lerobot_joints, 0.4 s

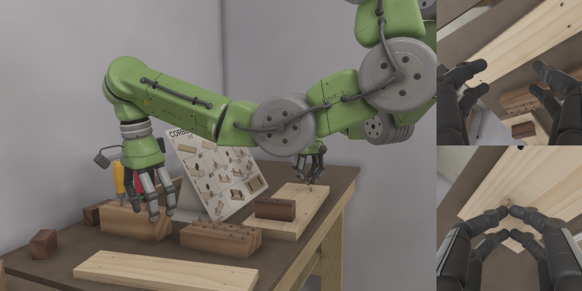R joints 23 7 25 72 138 120 54, 514 -386 62, 9 -5 -99, 47 88 0, 0, tips 18 -8 146, 18 8 146, -18 7 146, -18 -7 147. L joints 20 -16 70 56 125 151 -93, 461 300 160, -3 -14 -99, 97 -22 0, 57, tips 18 37 146, 18 -37 146, -18 -36 146, -18 37 146. Torso joints 783. Base. Camera -170 782 420, 67 -72 -17, -74 -68 -4
{"right_j1.pos": 23.3, "right_j2.pos": 6.9, "right_j3.pos": 24.6, "right_j4.pos": 72.0, "right_j5.pos": 138.4, "right_j6.pos": 120.3, "right_j7.pos": 53.7, "right_grip.pos": 0, "right_thumb_x.pos": 18.1, "right_thumb_y.pos": -7.8, "right_thumb_z.pos": 146.2, "right_index_x.pos": 18.4, "right_index_y.pos": 7.8, "right_index_z.pos": 146.2, "right_middle_x.pos": -18.4, "right_middle_y.pos": 7.4, "right_middle_z.pos": 146.3, "right_ring_x.pos": -18.4, "right_ring_y.pos": -7.2, "right_ring_z.pos": 146.5, "left_j1.pos": 19.7, "left_j2.pos": -16.4, "left_j3.pos": 70.3, "left_j4.pos": 56.3, "left_j5.pos": 124.7, "left_j6.pos": 151.3, "left_j7.pos": -92.6, "left_grip.pos": 45, "left_thumb_x.pos": 18.3, "left_thumb_y.pos": 36.7, "left_thumb_z.pos": 146.5, "left_index_x.pos": 18.4, "left_index_y.pos": -36.5, "left_index_z.pos": 146.2, "left_middle_x.pos": -18.4, "left_middle_y.pos": -36.3, "left_middle_z.pos": 146.3, "left_ring_x.pos": -18.4, "left_ring_y.pos": 37.0, "left_ring_z.pos": 146.2, "t1.pos": 783.1, "forward.pos": 0.0, "left.pos": 0.0, "turn_left.pos": 0.0}

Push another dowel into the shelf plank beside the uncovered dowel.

{"right_j1.pos": 17.9, "right_j2.pos": 3.6, "right_j3.pos": 30.4, "right_j4.pos": 75.9, "right_j5.pos": 131.6, "right_j6.pos": 130.5, "right_j7.pos": 52.7, "right_grip.pos": 13, "right_thumb_x.pos": 18.5, "right_thumb_y.pos": -16.1, "right_thumb_z.pos": 146.7, "right_index_x.pos": 18.4, "right_index_y.pos": 16.0, "right_index_z.pos": 146.2, "right_middle_x.pos": -18.4, "right_middle_y.pos": 16.3, "right_middle_z.pos": 146.3, "right_ring_x.pos": -18.4, "right_ring_y.pos": -16.1, "right_ring_z.pos": 146.5, "left_j1.pos": 19.7, "left_j2.pos": -16.6, "left_j3.pos": 70.4, "left_j4.pos": 56.5, "left_j5.pos": 124.7, "left_j6.pos": 151.3, "left_j7.pos": -92.6, "left_grip.pos": 46, "left_thumb_x.pos": 18.3, "left_thumb_y.pos": 36.9, "left_thumb_z.pos": 146.5, "left_index_x.pos": 18.4, "left_index_y.pos": -36.9, "left_index_z.pos": 146.3, "left_middle_x.pos": -18.4, "left_middle_y.pos": -36.6, "left_middle_z.pos": 146.4, "left_ring_x.pos": -18.4, "left_ring_y.pos": 37.3, "left_ring_z.pos": 146.2, "t1.pos": 783.6, "forward.pos": 0.1, "left.pos": -0.1, "turn_left.pos": 0.0}
